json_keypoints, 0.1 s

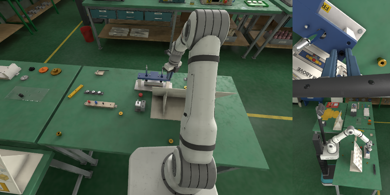R 642 -37 131, 2 8 -100, 52 -85 -5, 15. Base. Head -2 53. Camera -2 147 764, 60 -2 -80, -4 -100 0
{"arm": {"points": [639.2, -45.9, 250.4, 633.1, -21.9, 131.7, 651.3, -51.4, 129.8]}, "base": [0.0, 0.0, 0.000], "head": [-0.036, 0.932]}

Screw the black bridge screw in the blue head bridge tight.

{"arm": {"points": [638.9, -46.3, 250.4, 623.1, -26.6, 131.1, 660.9, -46.5, 130.5]}, "base": [0.2, 0.0, 0.000], "head": [-0.034, 0.932]}
